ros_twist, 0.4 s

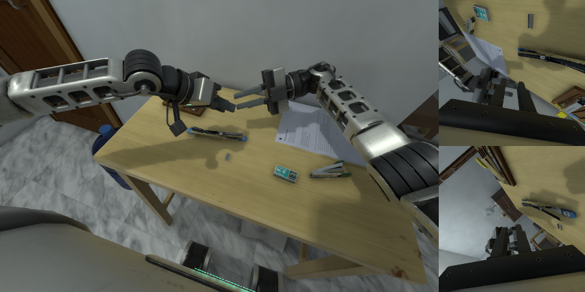R 503 90 109, -39 89 -26, -33 -39 -86, 18. L 459 115 115, 51 -59 -62, 33 80 -50, 24. Base. Head 18 52. Camera 111 23 419, 58 18 -79, 30 -95 0

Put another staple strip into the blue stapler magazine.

right_twist: {linear: {x: -0.018, y: 0.010, z: 0.003}, angular: {x: 0.00, y: 0.00, z: 0.00}}
right_gripper: {position: 0.018}
left_twist: {linear: {x: 0.000, y: 0.000, z: 0.001}, angular: {x: 0.00, y: -0.01, z: -0.01}}
left_gripper: {position: 0.023}
cmd_vel: {linear: {x: 0.000, y: 0.000}, angular: {z: 0.000}}
head: {pan: 0.00, tilt: 0.00}
